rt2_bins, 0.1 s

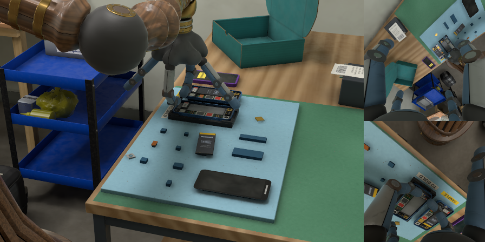R 534 144 41, 2 -1 -100, 17 98 -1, 23, tips 0 -21 163, 143 0 161, 0 22 163, -143 0 161. L 738 285 449, 0 0 -100, 0 -100 0, 195, tips 0 110 179, 110 0 179, 0 -110 179, -110 0 179. Camera 794 -1040 629, -19 86 -47, 98 22 1

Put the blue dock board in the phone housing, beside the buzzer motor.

0 128 129 128 128 128 126 227 128 128 128 128 128 128 128 128 128 128 128 128 128 128 128 128 128 128 0 128 128 128 128 128 128 128 128 128 128 128 128
